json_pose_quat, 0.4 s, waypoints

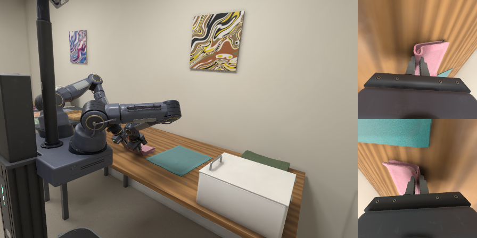R 448 -95 34, 49 17 -85, -87 1 -50, 11. L 452 21 34, 49 -19 -85, 86 -2 50, 11. Base. Camera -431 -942 550, 82 52 -23, 55 -83 8
{"right": {"position": [0.448, -0.095, 0.034], "rotation": [0.243, -0.692, 0.669, -0.123], "gripper": 0.011}, "left": {"position": [0.452, 0.021, 0.034], "rotation": [0.246, 0.703, 0.656, 0.120], "gripper": 0.011}, "base": [0.000, 0.000, 0.000]}

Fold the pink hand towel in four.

{"right": {"position": [0.443, -0.095, 0.039], "rotation": [0.240, -0.692, 0.669, -0.123], "gripper": 0.042}, "left": {"position": [0.447, 0.020, 0.039], "rotation": [0.242, 0.702, 0.659, 0.121], "gripper": 0.042}}
